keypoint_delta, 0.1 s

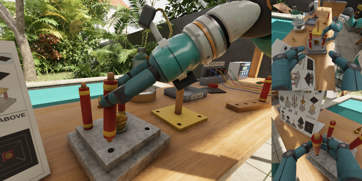R -42 70 203, -83 55 14, 16 -1 99, 16, tips 0 -17 145, 12 15 146, -12 17 146. L -235 -56 126, 66 53 54, 63 1 -78, 63, tips 0 41 145, 12 -40 147, -12 -39 146. Base. Head -14 16. Camera 1084, 0 28 96, 100 0 0

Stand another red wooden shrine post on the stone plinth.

R497502499502500513497500484t500521490i500484493m500482493 L500500500t500500500i500500500m500500500 B500500500 E500500
